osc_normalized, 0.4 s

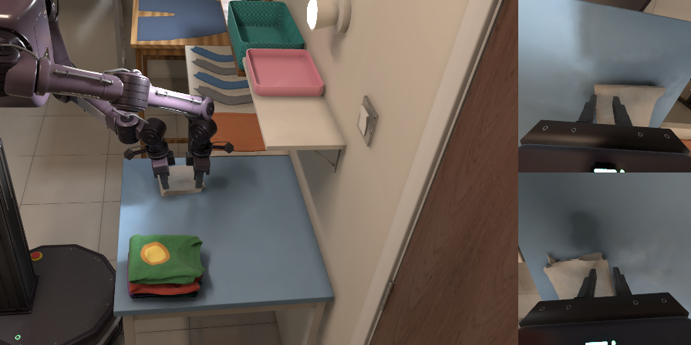R 543 -9 45, -5 4 -100, 6 -100 -4, 30. L 437 -11 47, 15 6 -99, -6 100 5, 29. Base. Camera 440 -1365 1203, 17 76 -63, 99 -14 9

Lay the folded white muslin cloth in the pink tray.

[-0.003, 0.012, -0.032, 0.017, 0.004, 0.131, 0.46, 0.000, -0.068, -0.032, 0.002, -0.029, 0.132, 0.47, 0.000, 0.000, 0.000]
